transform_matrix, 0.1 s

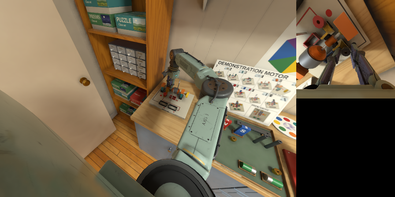R 851 213 60, 0 0 -100, 64 77 0, 30. Base. Camera 225 42 560, 59 36 -72, 52 -85 0
matrix: -0.770 0.638 0.003 0.851 0.638 0.770 -0.001 0.213 -0.003 0.002 -1.000 0.060; gripper: 0.030
base: 0.000 0.000 0.000

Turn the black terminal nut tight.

matrix: -0.931 0.366 0.003 0.851 0.366 0.931 0.001 0.213 -0.003 0.002 -1.000 0.060
